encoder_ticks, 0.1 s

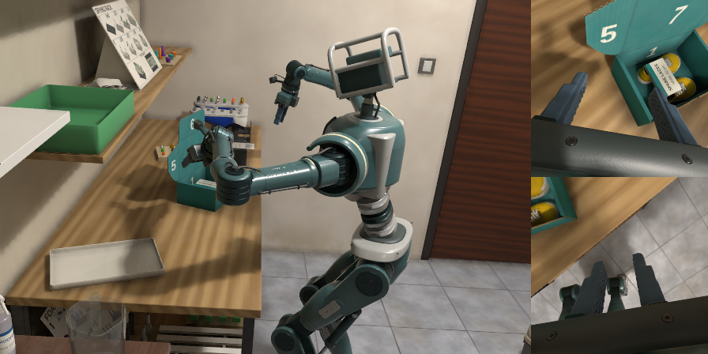R joints 115 61 -89 116 99 -97 55, 423 -258 1076, 25 0 -97, 0 -100 0, 30. L joints 86 59 -82 117 63 -52 37, 540 161 1006, 66 -38 -64, -50 -87 0, 70. Torso joints 348. Base. Camera -311 1539 1630, 37 -85 -38, -90 -42 7
3353,2744,1039,3368,3172,943,2675,30,3031,2717,1111,3380,2765,1458,2468,70,348,0,0,2048

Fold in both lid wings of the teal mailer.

3298,2738,1045,3344,3101,1054,2578,70,3030,2701,1112,3349,2774,1464,2450,70,348,0,0,2048
